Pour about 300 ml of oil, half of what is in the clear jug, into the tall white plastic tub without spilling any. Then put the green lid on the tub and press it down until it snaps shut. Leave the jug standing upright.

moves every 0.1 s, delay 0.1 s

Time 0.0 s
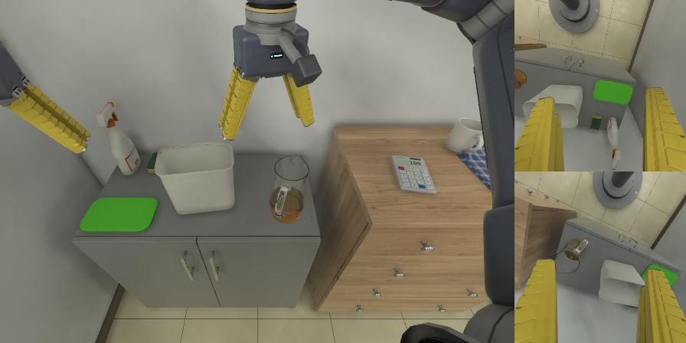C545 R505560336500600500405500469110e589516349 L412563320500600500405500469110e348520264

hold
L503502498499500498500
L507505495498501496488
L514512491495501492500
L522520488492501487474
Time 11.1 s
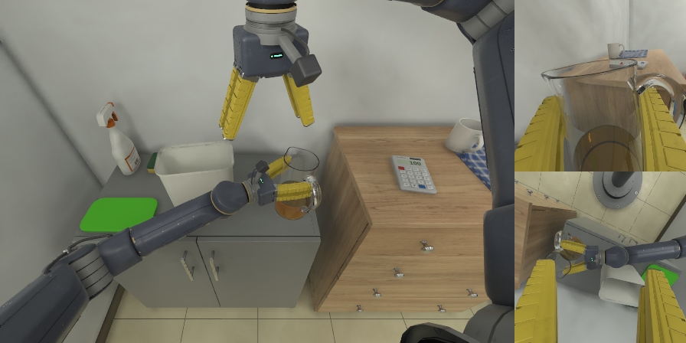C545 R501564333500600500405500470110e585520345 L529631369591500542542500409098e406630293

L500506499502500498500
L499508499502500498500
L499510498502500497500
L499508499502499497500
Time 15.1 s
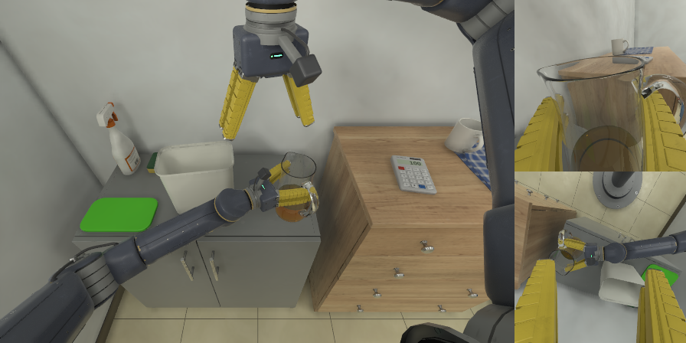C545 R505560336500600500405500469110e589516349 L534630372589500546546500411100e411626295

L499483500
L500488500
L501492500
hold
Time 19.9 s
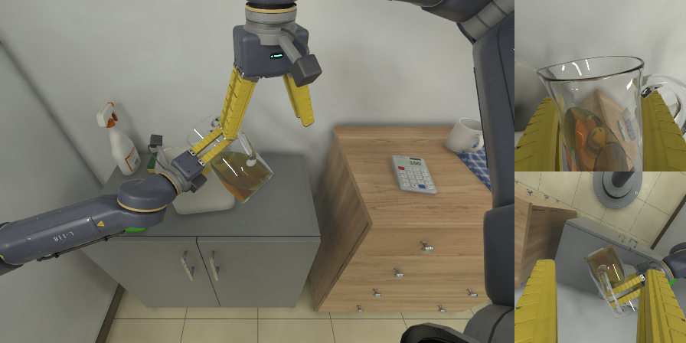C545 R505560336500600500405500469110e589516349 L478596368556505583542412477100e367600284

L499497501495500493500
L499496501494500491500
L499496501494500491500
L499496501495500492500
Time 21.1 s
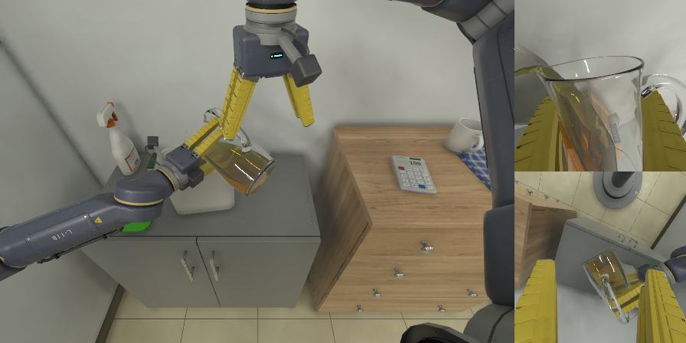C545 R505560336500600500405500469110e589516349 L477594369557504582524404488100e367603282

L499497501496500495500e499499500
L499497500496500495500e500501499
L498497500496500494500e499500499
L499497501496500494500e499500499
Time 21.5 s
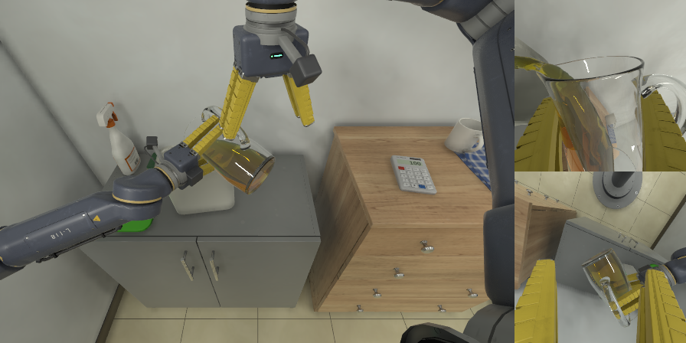C545 R505560336500600500405500469110e589516349 L476594370557504582519402492100e367603282

L498497501496500495500
L499497501496500495500
L499497500496500495500
L499497501496500495500
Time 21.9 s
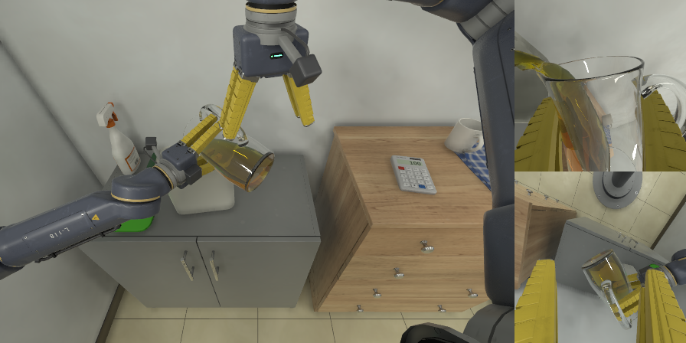C545 R505560336500600500405500469110e589516349 L476594370557504582515401495100e367603282

L499497500496500495500
L499497500
hold
L499498500498500498500
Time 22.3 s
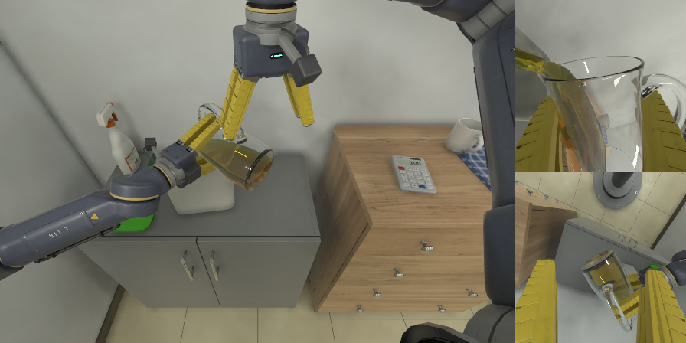C545 R505560336500600500405500469110e589516349 L476593370558504582512401497100e366603281

hold
hold
hold
hold
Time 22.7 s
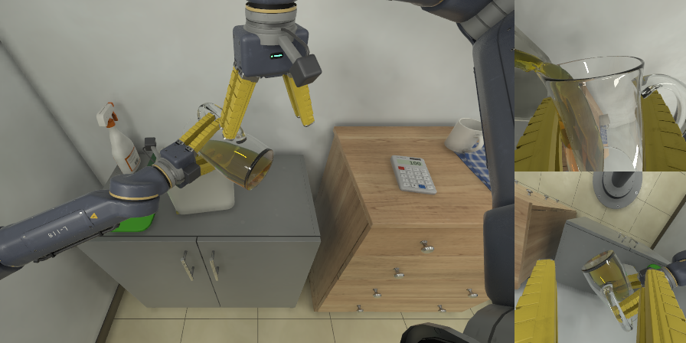C545 R505560336500600500405500469110e589516349 L475593370558505582512401497100e366603281

hold
hold
hold
L501498499499500499500
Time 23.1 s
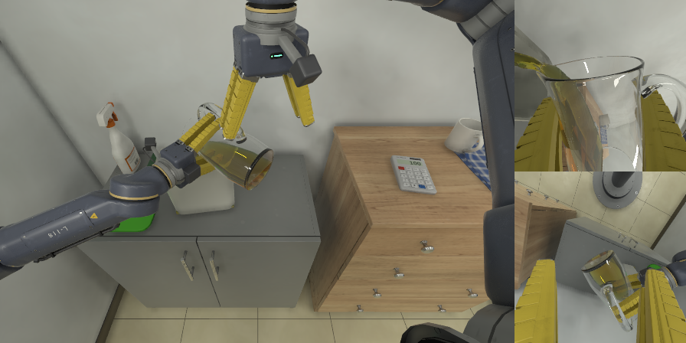C545 R505560336500600500405500469110e589516349 L475593370558505582512401497100e366603281

L501499499501500501500
L502499498503500503500
L503500498504500505500
L504500497505500507500
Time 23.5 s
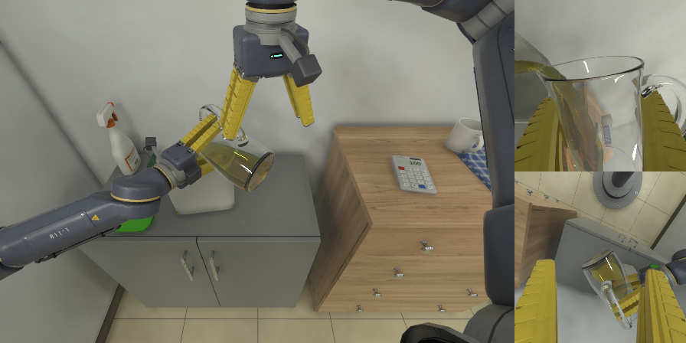C545 R505560336500600500405500469110e589516349 L476594370557504582519402492100e367603282

L504501497506500509500
L504501497507500510500
L503501497508500510500
L503501498507500510500
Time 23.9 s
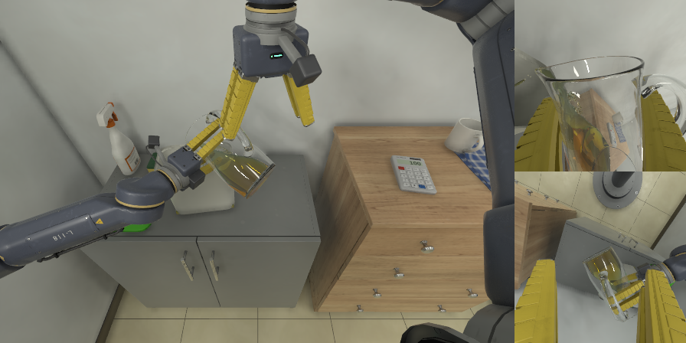C545 R505560336500600500405500469110e589516349 L478595369556503583537410478100e367601283

L503501498507500510500
L503500498506501509500
L502500498505501507500
L501499499503500504500
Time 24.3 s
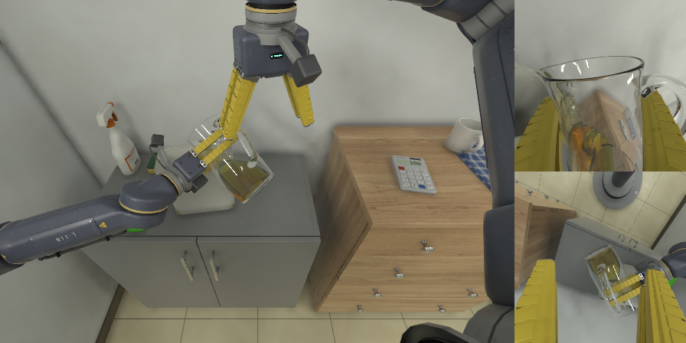C545 R501564333500600500405500470110e585520345 L475600365557503582549418469100e362603283

L500499499501500502500
L500498499500500500500
L500498500
hold
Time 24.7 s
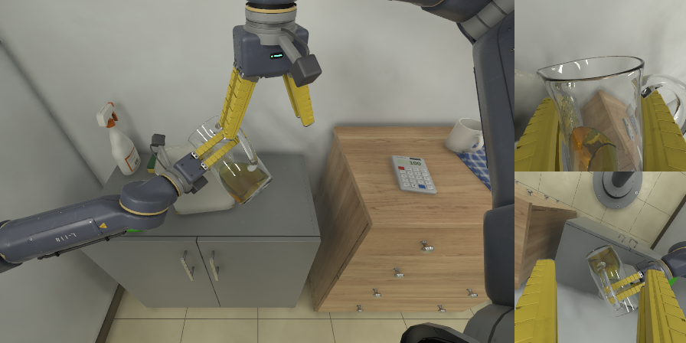C545 R505560336500600500405500469110e589516349 L479596368556503583552421467100e367598285

hold
hold
hold
hold
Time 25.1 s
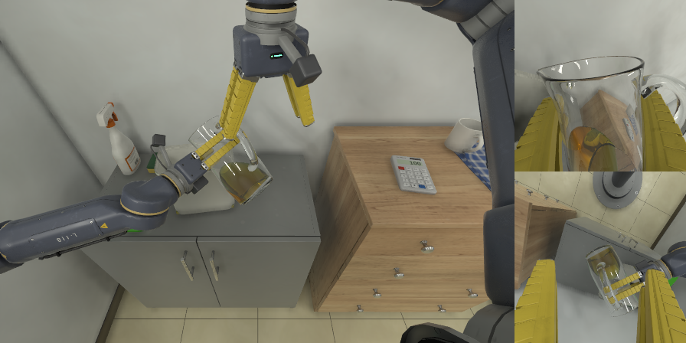C545 R505560336500600500405500469110e589516349 L479596368556503583552421468100e367599285

hold
hold
L501498499499500500500
L502498498501500502500
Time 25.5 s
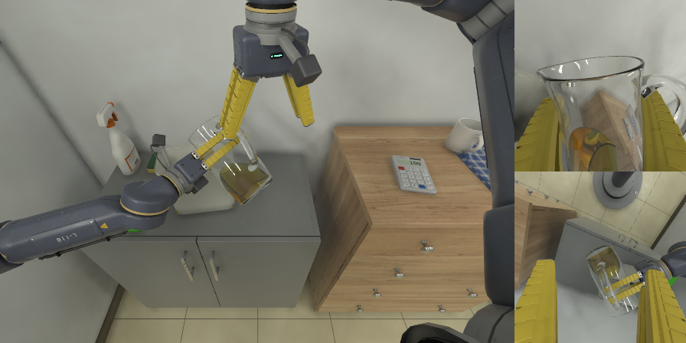C545 R505560336500600500405500469110e589516349 L479596368556503583553421467100e367598285

L505498496503500504500
L509498495504500506500
L515497496506502508500
L522497498508503509500
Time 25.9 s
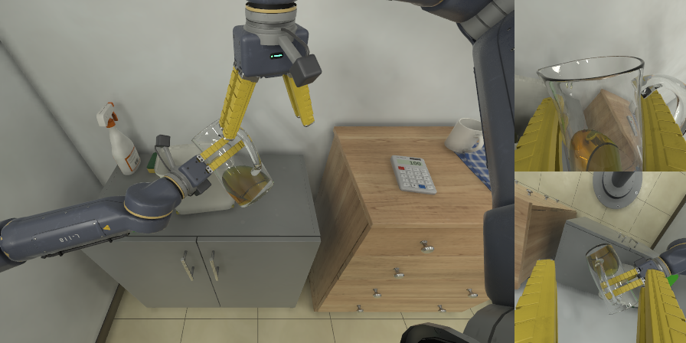C545 R505560336500600500405500469110e589516349 L483596366556503583561431461100e369597288

L529497500510505510500
L537498501511507510500
L542497504511509510500
L546498506511510509500e528488529
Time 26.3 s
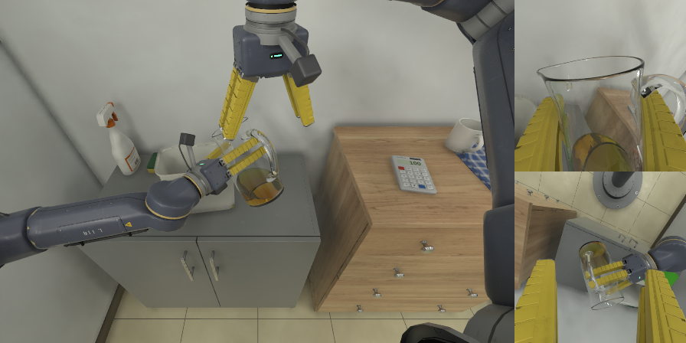C545 R505560336500600500405500469110e589516349 L497596367563499577566450445100e377595297

L548498508511511509500e530485530
L548500508511511510500e532486528
L544504507510510510500e531490523
L540510505510509509500
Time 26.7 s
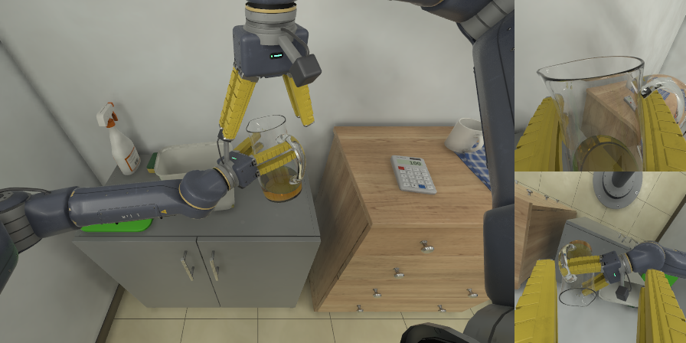C545 R505560336500600500405500469110e589516349 L517597371575496566563471428100e390591308

L533519504509508508500
L527528504508508507500
L519537503506507506500
L514543502505506505500
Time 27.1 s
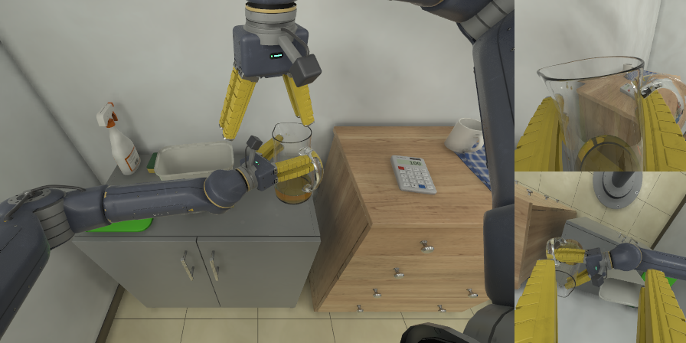C545 R501564333500600500405500470110e585520345 L525612369583496556556488418100e396603308

L510544501504504505500
L508542500504503504500
L505535500503503503500
L503531500501502502500
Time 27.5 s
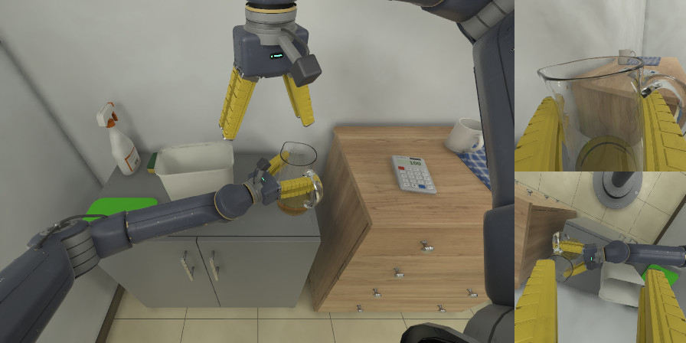C545 R501564333500600500405500470110e585520345 L529631370586498551551498414099e403622299

L502523501500501501500
L502517500
L500511500
L499508501500499500500
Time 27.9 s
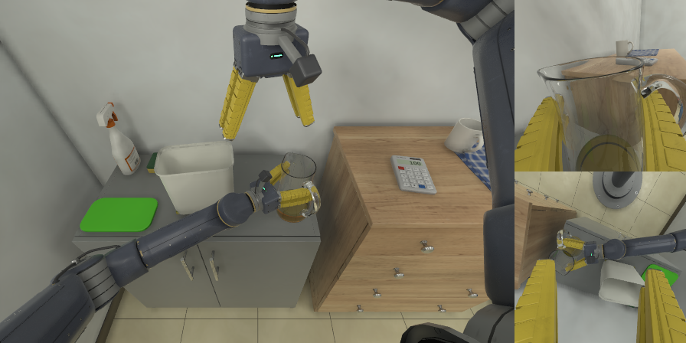C545 R501564333500600500405500470110e585520345 L530638370586498550550499414099e409636289

L500504500e504507494
L500504500501500502510
hold
hold
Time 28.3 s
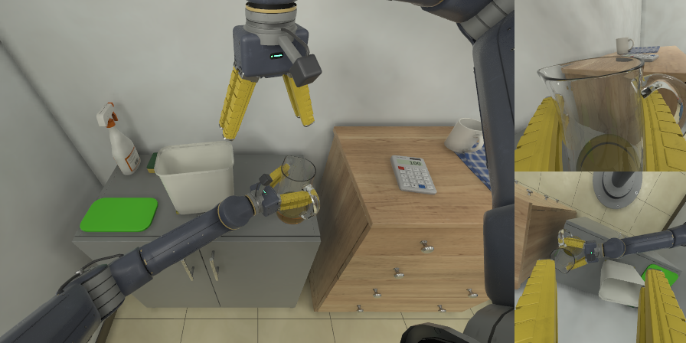C545 R501564333500600500405500470110e585520345 L530639370586499551551501414105e410638288

hold
hold
L500502500
hold
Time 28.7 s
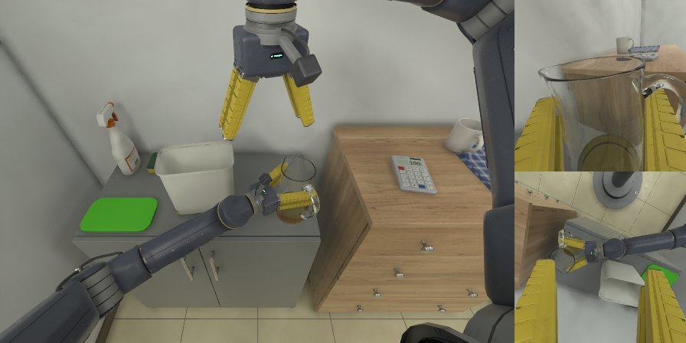C545 R505560336500600500405500469110e589516349 L533635373586499551551501414110e414633290

hold
hold
L497501499
L493501497
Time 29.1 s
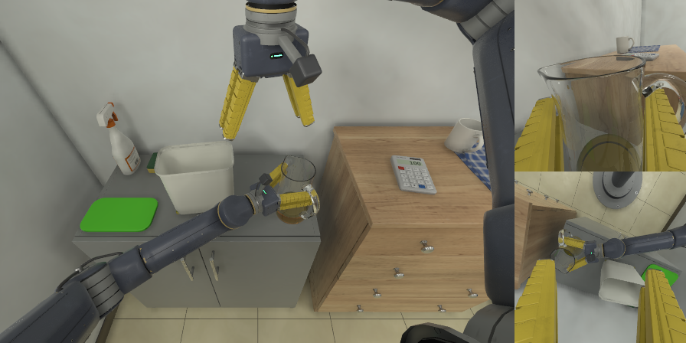C545 R505560336500600500405500469110e589516349 L533635373586499551551501414110e414633290

L486501493
L480501489500501500500
L470502484499502500500
L464502480498503499500
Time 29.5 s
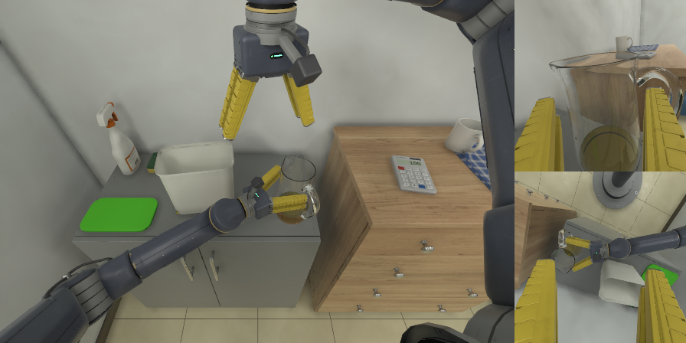C545 R501564333500600500405500470110e585520345 L521640365587500550550500413110e402639282

L458501477495503498500
L456500474491502497500
L454499473487500496500
L452500472483498494500
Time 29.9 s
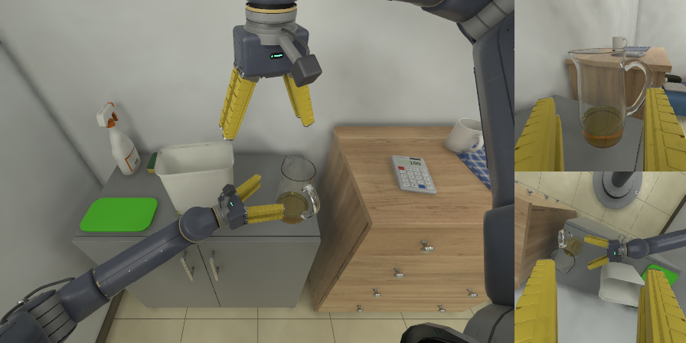C545 R505560336500600500405500469110e589516349 L504637356587503549549485414110e389633274

L449500473481496493500
L445501474479494493486
L442501476477492493500
L439502479477490493473
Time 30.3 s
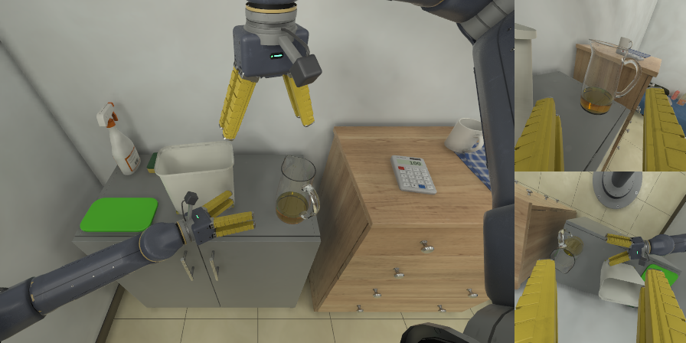C545 R505560336500600500405500469110e589516349 L484637347583509554553459426110e365617266

L437503484477489494500
L435505489478487495462
L433505496479484495500
L433507500479482496471
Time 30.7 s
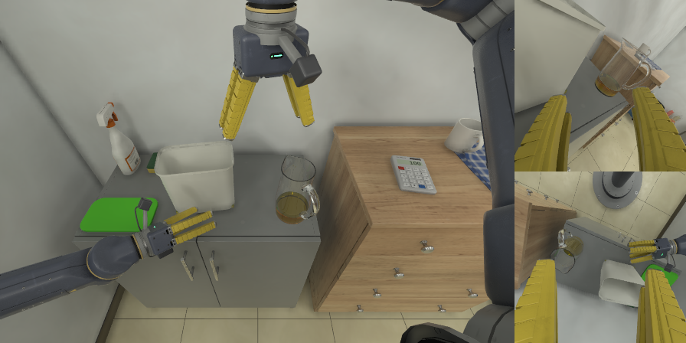C545 R505560336500600500405500469110e589516349 L457639341573521565560434454073e349599254

L434508506480480497500
L435509512481479498483
L437510516482478499500
L440510519482477499479
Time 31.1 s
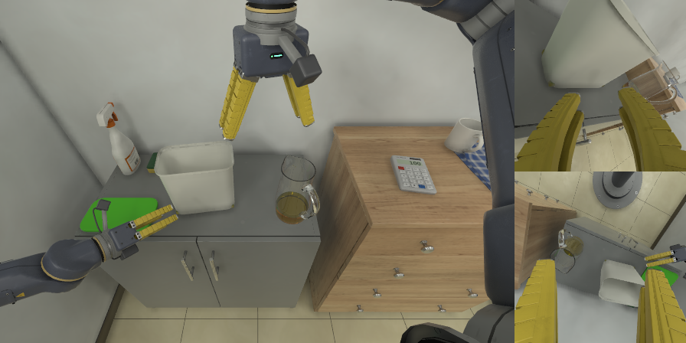C545 R501564333500600500405500470110e585520345 L427646343554538575564424492045e336587247

L443512523482475499500
L446513525483474499480
L450513526483474498500
L454514525483474496481e506476527
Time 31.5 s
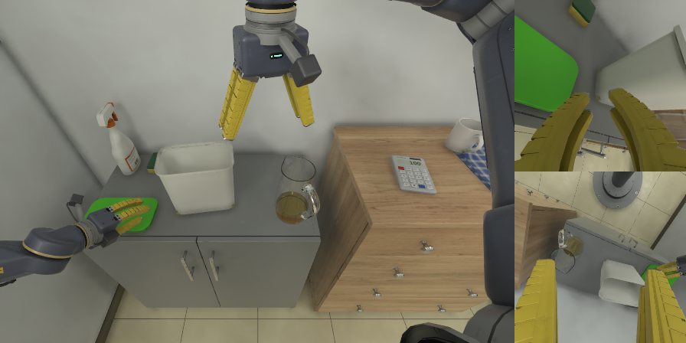C545 R505560336500600500405500469110e589516349 L408647354528555579557425533021e340571254

L457514525483474495500
L461515524484474494485
L466515521484474492500
L470515518485475490500
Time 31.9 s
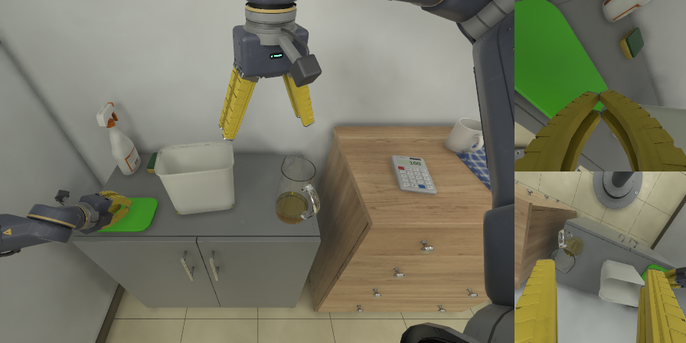C545 R505560336500600500405500469110e589516349 L391653363507571570531432566000e343564265

L476512514487478490500
L482510510489482491500
L489507506492487493500
L494505503495492496500
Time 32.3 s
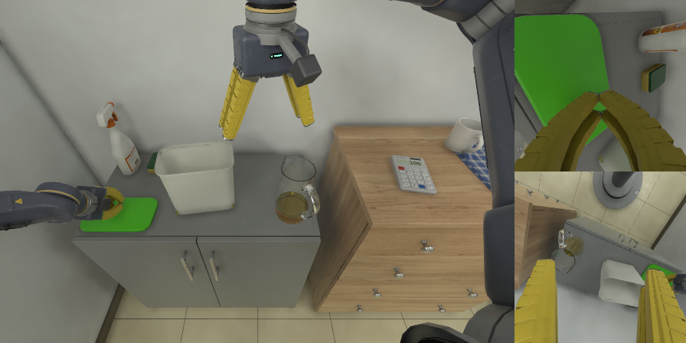C545 R505560336500600500405500469110e589516349 L383658368500581559502441581000e347560273

L497502501
hold
L500500501500500500500
L500500500
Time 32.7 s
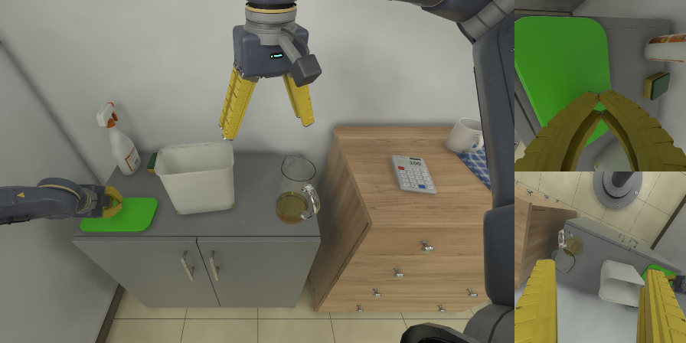C545 R505560336500600500405500469110e589516349 L382658368499582557499443582000e347559274

hold
L500503500
L500507500
L500513500
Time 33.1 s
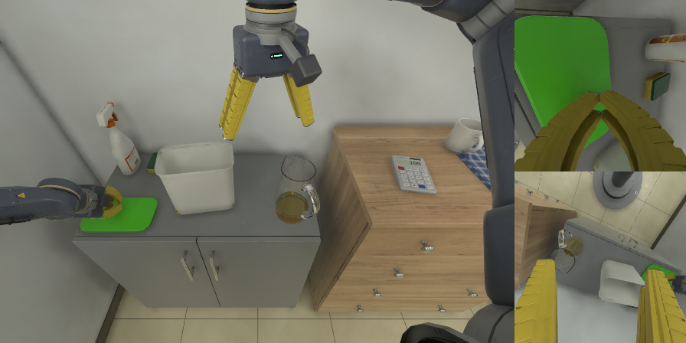C545 R505560336500600500405500469110e589516349 L382660368499582557499443582000e347560274

L500516499
L500516499
L500512500
L500509500
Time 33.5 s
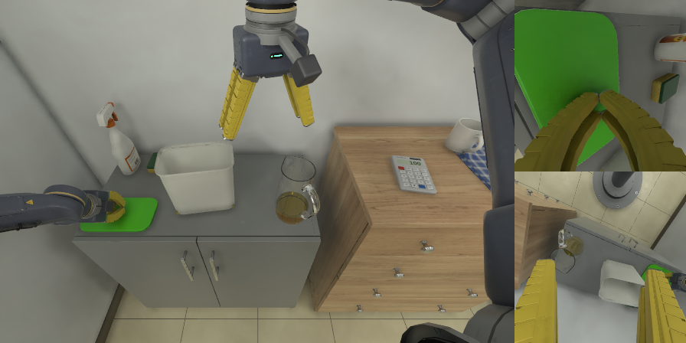C545 R505560336500600500405500469110e589516349 L382666368499582557499443582000e348565275

L500505499
L500502497
L500502493
L500502487
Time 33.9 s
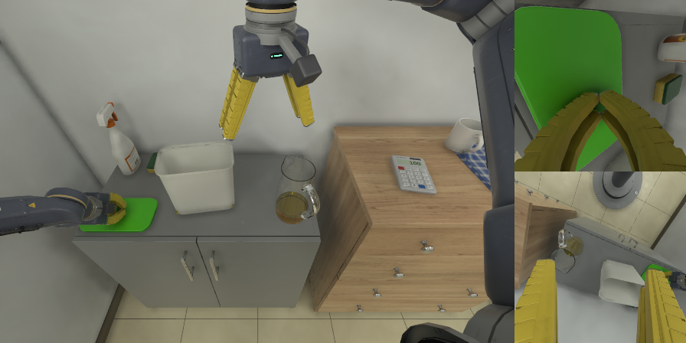C545 R501564333500600500405500470110e585520346 L379671365500582558500442582000e344570272

L500502482
L500502480
L500502479e493500486
L500502479
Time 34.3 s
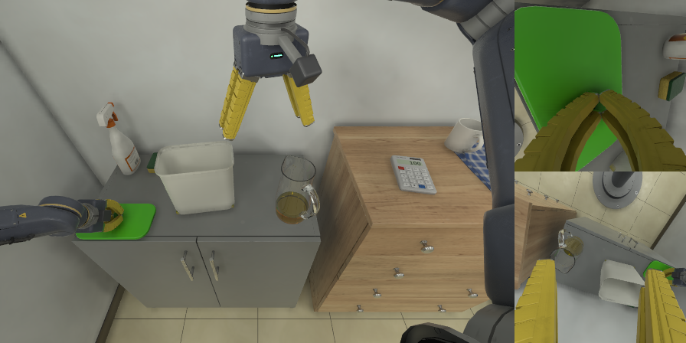C545 R505560336500600500405500469110e589516349 L382667359499582558499442582000e345566268

L500502480
L500502485
L500501490
L500498494500500500500
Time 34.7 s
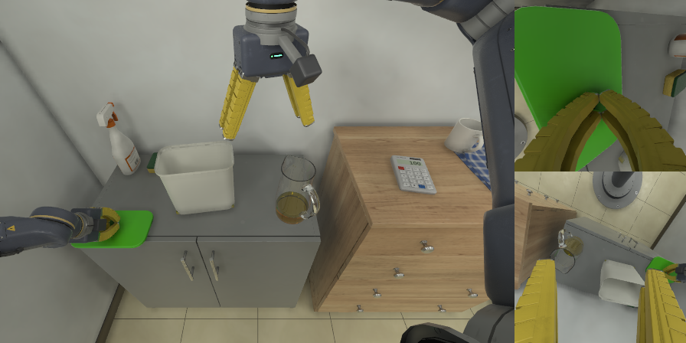C545 R505560336500600500405500469110e589516349 L383667353499582558499442582000e342566263

L500493496502500500500
L500488495506500500500
L500486490510500500500
L500488483514500500500
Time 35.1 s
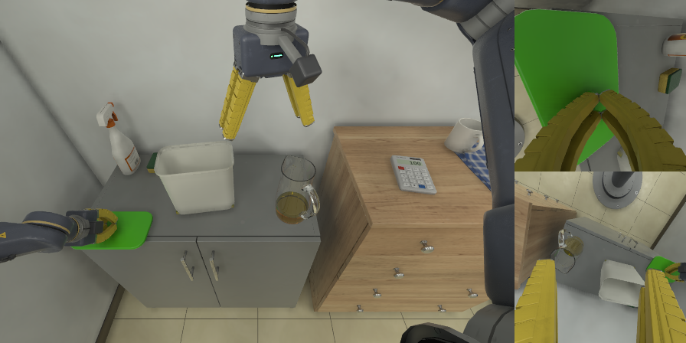C545 R501564333500600500405500470110e585520345 L379667348500577564500436577000e335572254

L500491478517500500500
L499493475519500500500
L499494475520500500510
L499496474520500500506
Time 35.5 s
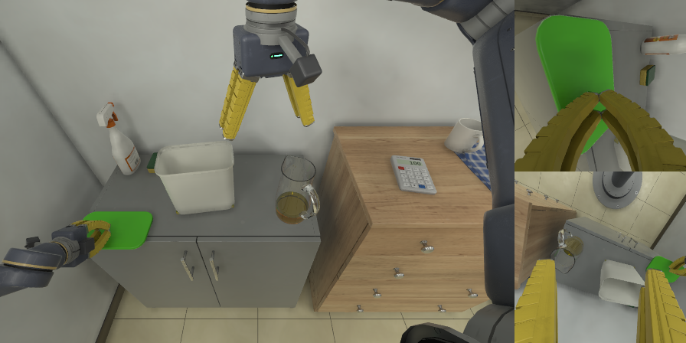C545 R505560336500600500405500469110e589516349 L383659341499559581499419559000e337578237

L500497474520500500508
L500500475520500500500
L500503476520500500507
L500506478520501500500e505520483
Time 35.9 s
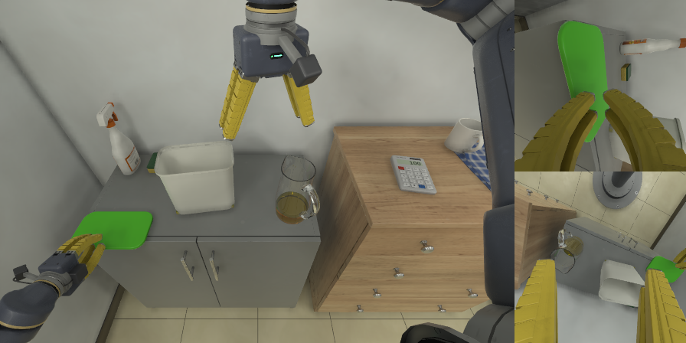C545 R505560336500600500405500469110e589516349 L382659331498535593500406535020e337587224

L501508481519501500516
L501513488516500499500
L501517495514500499513
L500519500512500500500
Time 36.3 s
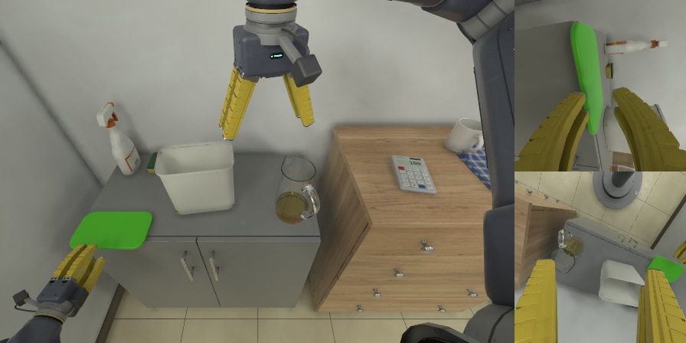C545 R505560336500600500405500469110e589516349 L383664325499513599499401513045e341596221

L501519502511500500500
L501515502508500500500
L500510501505500500500
L499504501
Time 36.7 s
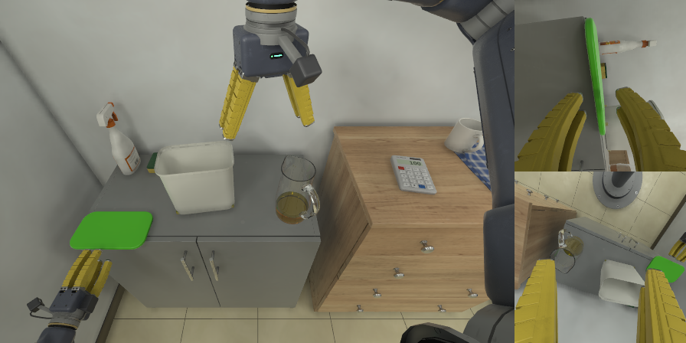C545 R505560336500600500405500469110e589516349 L383670326499501600500400501046e345605223

hold
hold
hold
L500500503
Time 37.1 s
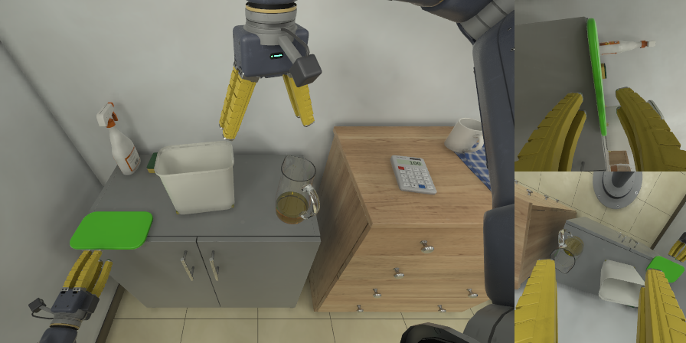C545 R505560336500600500405500469110e589516349 L383670326499500600500400500046e345606224

L500500507
L500500513
L500500517
L500500518
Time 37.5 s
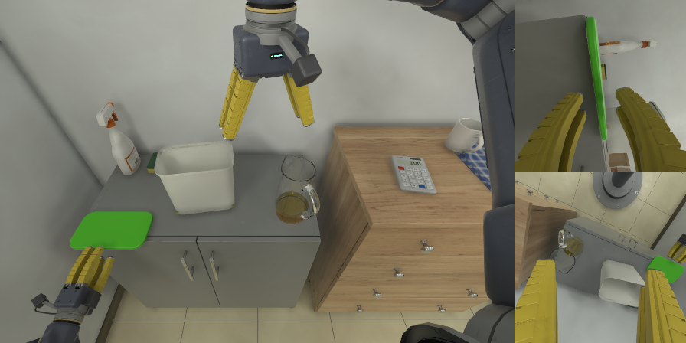C545 R505560336500600500405500469110e589516349 L383670331499500600500400500046e346607226

L501500516
L500501512
L500500509
hold
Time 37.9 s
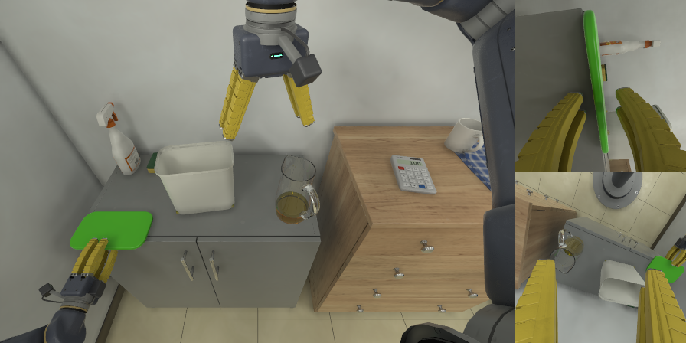C545 R505560336500600500405500469110e589516349 L383670336499500600500400500046e347608229

hold
L500500500
L500500500500500500460
L500500500500500500460
